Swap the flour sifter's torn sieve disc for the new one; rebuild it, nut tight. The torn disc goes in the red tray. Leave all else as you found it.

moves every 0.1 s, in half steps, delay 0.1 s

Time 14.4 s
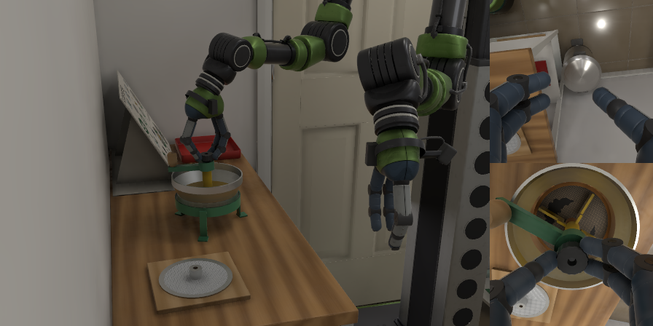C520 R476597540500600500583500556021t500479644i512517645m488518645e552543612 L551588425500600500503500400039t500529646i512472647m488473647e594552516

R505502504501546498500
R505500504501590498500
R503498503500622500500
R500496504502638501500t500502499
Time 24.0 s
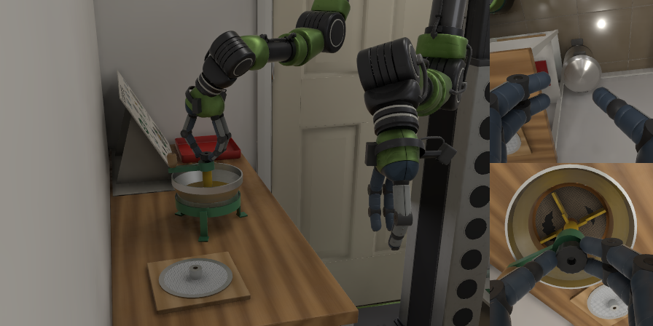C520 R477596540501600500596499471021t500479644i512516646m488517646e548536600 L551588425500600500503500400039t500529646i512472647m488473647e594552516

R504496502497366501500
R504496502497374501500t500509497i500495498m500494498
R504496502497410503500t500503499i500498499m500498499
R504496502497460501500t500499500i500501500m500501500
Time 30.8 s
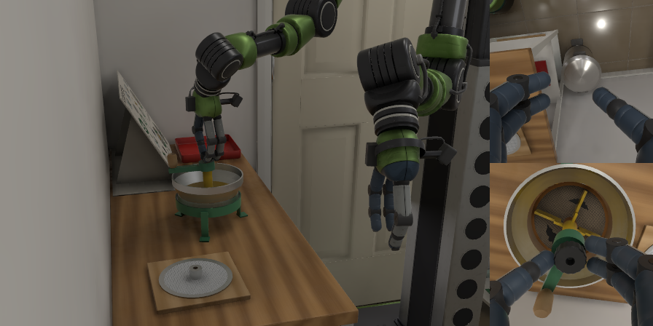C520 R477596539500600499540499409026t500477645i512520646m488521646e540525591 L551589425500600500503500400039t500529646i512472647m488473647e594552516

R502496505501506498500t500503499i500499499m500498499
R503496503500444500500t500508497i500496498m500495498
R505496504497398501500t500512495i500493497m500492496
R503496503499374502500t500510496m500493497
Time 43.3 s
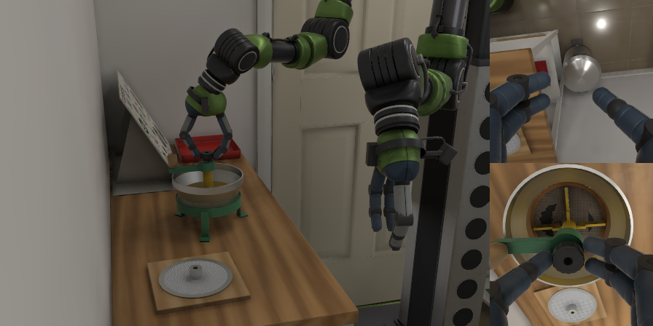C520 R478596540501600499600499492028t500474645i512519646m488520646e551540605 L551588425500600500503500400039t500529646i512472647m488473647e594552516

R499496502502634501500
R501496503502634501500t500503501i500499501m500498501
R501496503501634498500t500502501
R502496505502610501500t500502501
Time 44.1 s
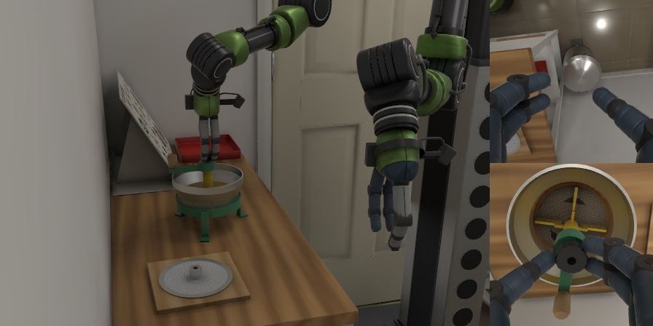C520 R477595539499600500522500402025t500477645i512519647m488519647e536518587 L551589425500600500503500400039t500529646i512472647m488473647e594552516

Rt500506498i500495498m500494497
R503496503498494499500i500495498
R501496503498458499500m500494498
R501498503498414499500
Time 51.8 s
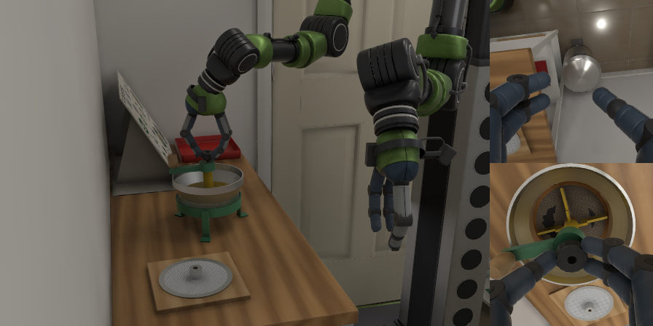C520 R477595539500600500600500491021t500479645i512517646m488517646e551540604 L551589425500600500503500400039t500529646i512472647m488473647e594552516

R503498503499386502500
R501498503499426502500
R503496503
R503494503
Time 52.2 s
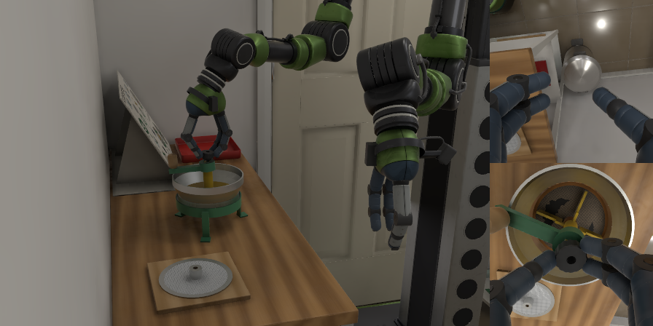C520 R477595539500600501585500553021t500479645i512516646m488517646e552543611 L551588426500600500503500400039t500529646i512472647m488473647e594552516

R503494503
hold
hold
hold
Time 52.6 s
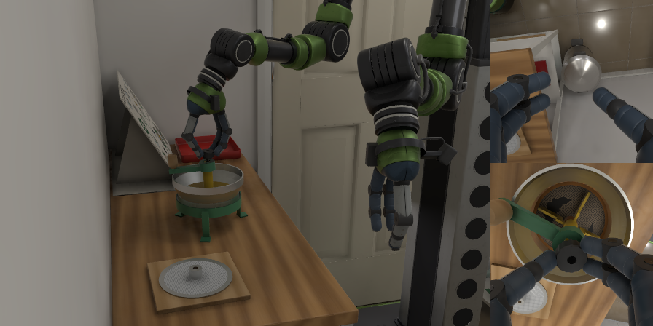C520 R477594539500600500583500556020t500479645i512517646m488517646e552544611 L551589425500600500503500400039t500529646i512472647m488473647e594552516

R501488503
R505474504498502499500
R516456518498520499500
R533450535500540500500
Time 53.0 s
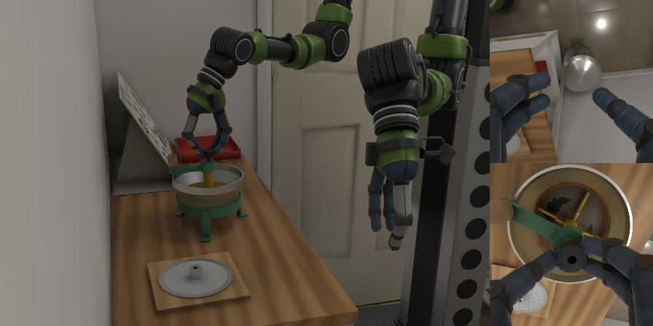C520 R478593539500600500583500556020t500479644i512517646m488517646e552544611 L551588425500600500503500400039t500529646i512472647m488473647e594552516

R556466558500562500500
R571494573500572500500
R583526587500576500500
R584550589502574501500
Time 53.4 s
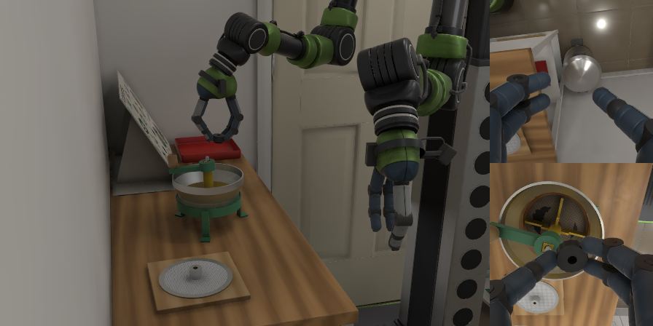C520 R485587547500600499595500530020t500480644i512517646m488517646e559547616 L551589425500600500503500400039t500529646i512472647m488473647e594552516

R579576585503570499500
R570596575503570499500
R556614558501572498500
R542622544502576501500
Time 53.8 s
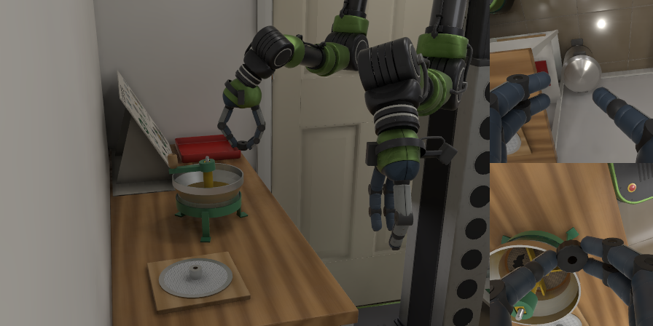C520 R499598561500600499599500488020t500480644i512517646m488517646e570552626 L551588426500600500503500400039t500529646i512472647m488473647e594552516

R527630529502576501500
R517630520502572501500
R510616513500556500500
R506594507500536500500
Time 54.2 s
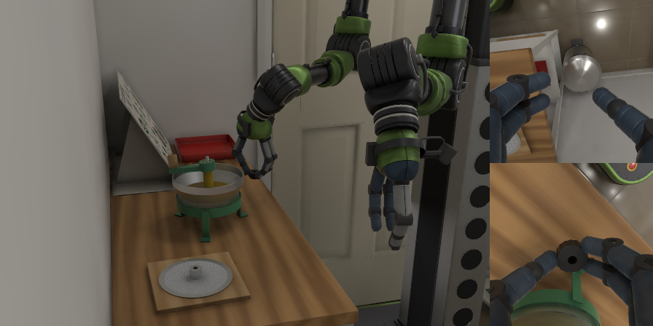C520 R504620566500600500585500447020t500480644i512517646m488517646e570553626 L551588425500600500503500400039t500529646i512472647m488473647e594552515

R503566503500518500500
R501542503t500508497i500493498m500494498
R501522503t500503499i500498499m500498499
R501510503t500499500i500501500m500501500
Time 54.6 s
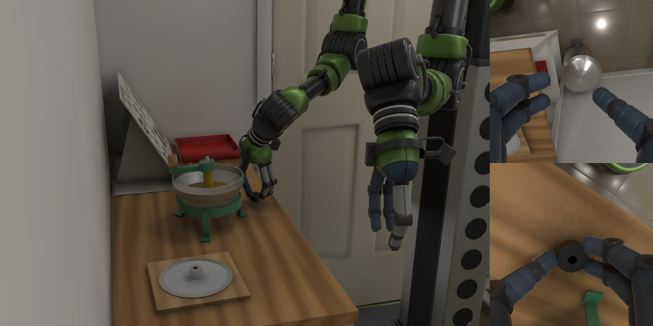C520 R505634567500600501575500434021t500479644i512517646m488517646e567551621 L551588425500600500503500400039t500529646i512472647m488473647e594552516

Rt500498500i500502500m500502500
Rt500497500i500503500m500503500
Rt500496500i500504500m500504500
Rt500494500i500507500m500507500
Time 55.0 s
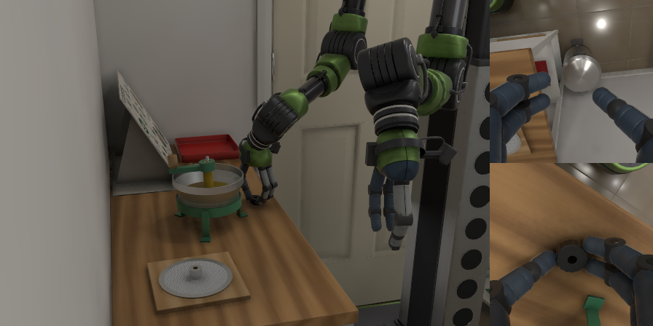C520 R505635567500600501575500434025t500477645i512519646m488520646e567551621 L551588425500600500503500400039t500529646i512472647m488473647e594552516

Rt500495501
Rt500498501i500505501m500505501
R501490503t500499501
R501476503
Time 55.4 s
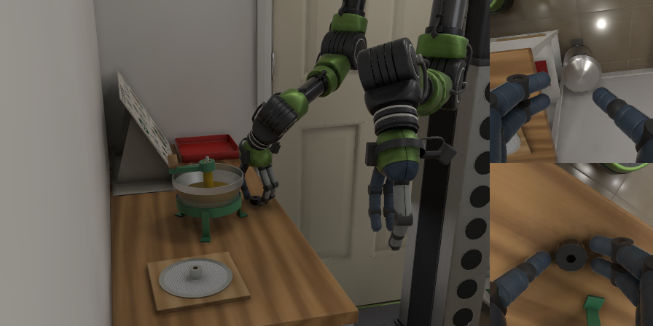C520 R505635567500600500575500434037t500472645i512526646m488526646e567551621 L551588425500600500503500400039t500529646i512472647m488473647e594552516

R502450501i500501500m500501500
R500422500500504500500
R497398497498508499500t500499500i500502500m500501500
R492382492500512500500m500501500
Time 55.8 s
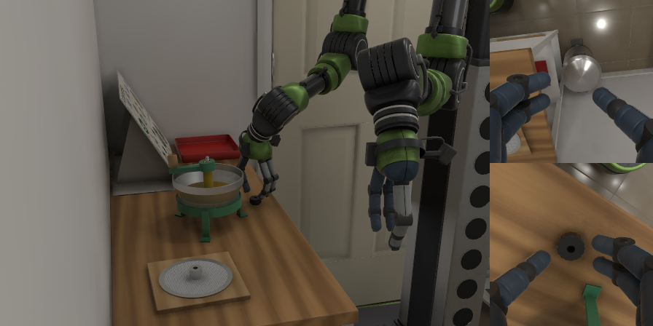C520 R505628567500600500575500434039t500471646i512527647m488528647e568551622 L551588425500600500503500400039t500529646i512472647m488473647e594552516

R485376485500514500500t500498500i500502500m500502500
R474374474500516500500
R462382460500516500500t500498500i500502500m500502500
R449394446500516500500
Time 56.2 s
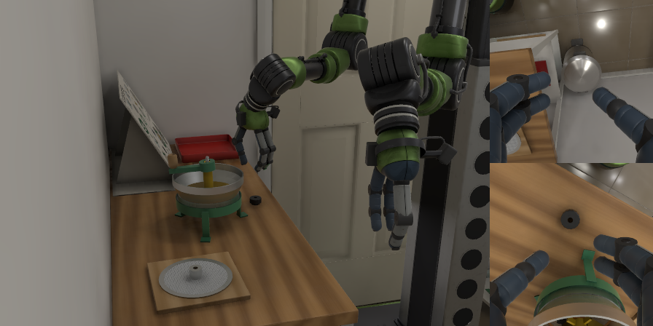C520 R502608564500600500570500428042t500470646i512529647m488529647e567551621 L551588425500600500503500400039t500529646i512472647m488473647e594552515

R436412434500516500500t500498500
R424432423500514500500t500499500m500501500
R419450418500514500500t500498500i500501500m500502500
R419464418500514500500t500499500
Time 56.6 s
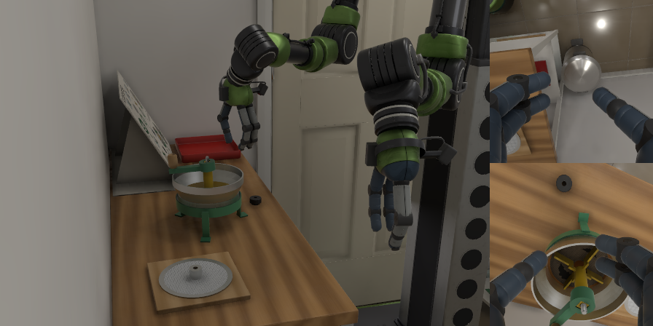C520 R492593554500600500563500422045t500468646i512530647m488530647e556544609 L551588425500600500503500400039t500529646i512472647m488473647e594552516

R432478430500514500500i500501500
R450494449
R471504471499506502500
hold
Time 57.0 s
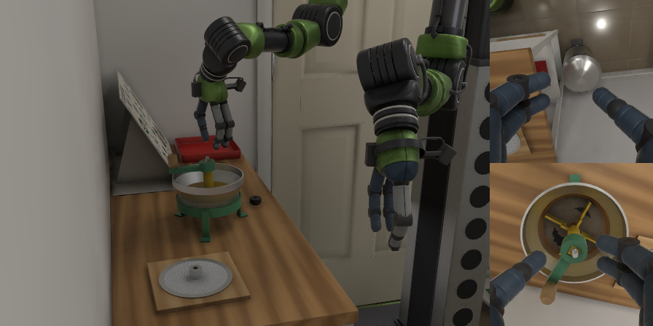C520 R479588541500600500556500417047t500467646i512531647m488532647e544530594 L551589425500600500503500400039t500529646i512472647m488473647e594552516

hold
hold
hold
R502498501
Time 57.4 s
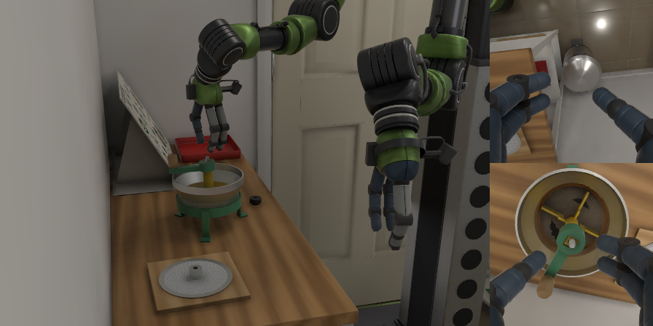C520 R478589540500600500556500417047t500467646i512531647m488532647e542527592 L551588426500600500503500400039t500529646i512472647m488473647e594552516

R502502501
R500516500
R500532500t500501500i500499500m500499500
R499546502499498497500
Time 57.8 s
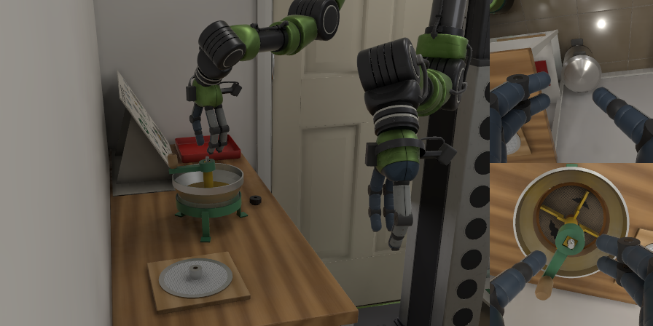C520 R477591539499600500556500417047t500467646i512531647m488532647e542527592 L551589425500600500503500400039t500529646i512472647m488473647e594552516

R501552503t500505500i500495500m500496500
R501548503t500505500i500494500m500495500
R503538503t500506500m500495500
R501522503t500506500i500494500m500495500
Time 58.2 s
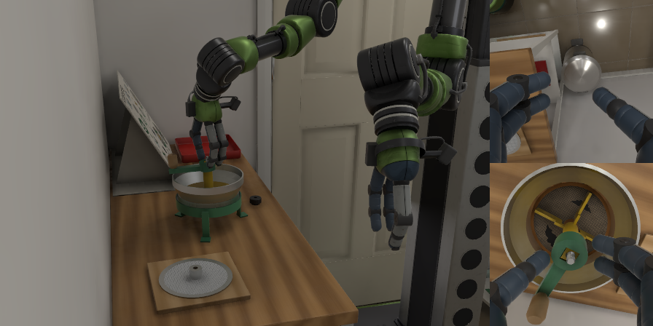C520 R477599539501600500556499417039t500472646i512527647m488528647e540525591 L551588425500600500503500400039t500529646i512472647m488473647e594552516

R502510501t500506500i500494500m500495500
R502502501499498502500t500501500i500494500m500495500
Ri500494500m500495500
Ri500499500m500495500
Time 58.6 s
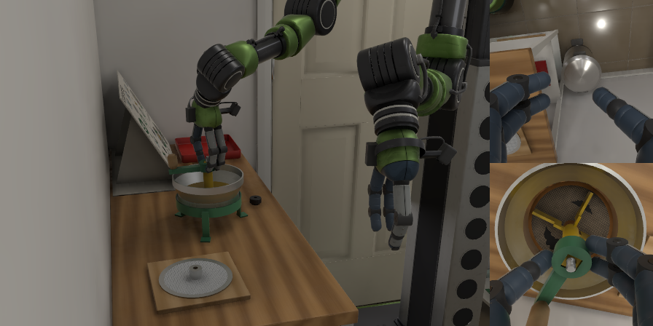C520 R477602539500600500557500418030t500475646i512521647m488523647e540524590 L551588425500600500503500400039t500529646i512472647m488473647e594552516

Rm500495500
Rt500507498i500496498m500497499
Rt500514496i500490497m500493497
Rt500517494i500488496m500491496
Rt500515495m500490496
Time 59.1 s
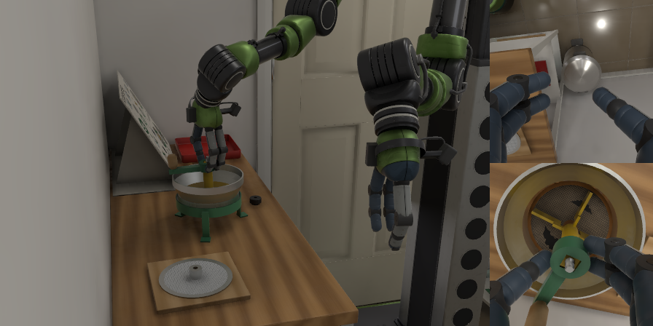C520 R477602539500600500557500418028t500475646i512520647m488521647e540524590 L551589425500600500503500400039t500529646i512472647m488473647e594552516

R503490503
R503478503i500488496
R503460503m500489496
R503440503t500515495
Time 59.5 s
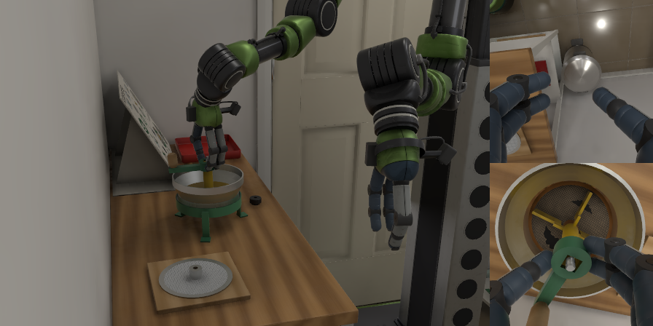C520 R477601539500600500557500418026t500476645i512519646m488521646e540525590 L551588425500600500503500400039t500529646i512472647m488473647e594552516

R497422512500490500500t500516495i500487496m500488496
R488410528499472502500t500518494i500485495m500486496
R476428553497454501500t500519493i500484494m500485495
R463468578497442503500
